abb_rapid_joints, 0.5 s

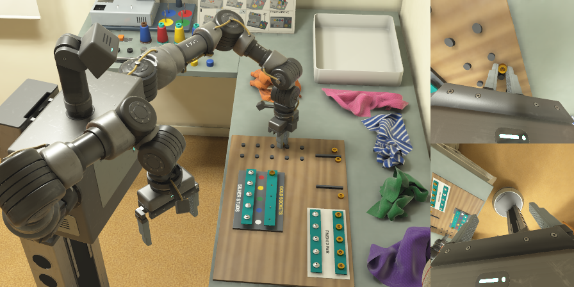R joints 153 31 -112 122 -73 52 -151, 372 -212 456, 0 0 -100, -50 -86 0, 110. L joints 85 74 -112 89 -64 -1 84, 408 591 22, 0 0 -100, 35 94 0, 18. Torso joints 747. Base. Camera 790 -994 1452, -28 70 -66, 94 35 -3
T_ROB_R: MoveAbsJ [153.4,31.0,-111.5,122.2,-72.6,52.0,-150.9], vmax, fine, tool0;
T_ROB_R: g_MoveTo 110.0;
T_ROB_L: MoveAbsJ [85.4,74.4,-111.5,89.0,-63.9,-0.6,84.0], vmax, fine, tool0;
T_ROB_L: g_MoveTo 18.4;
Set_torso [746.7];
Set_base [0.0,0.0,0.0];

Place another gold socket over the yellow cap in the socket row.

T_ROB_R: MoveAbsJ [153.4,31.1,-111.6,122.1,-72.6,51.9,-151.0], vmax, fine, tool0;
T_ROB_L: MoveAbsJ [94.2,75.2,-112.0,96.4,-71.9,-0.7,90.2], vmax, fine, tool0;
T_ROB_L: g_MoveTo 14.9;
Set_base [0.1,0.0,0.0];
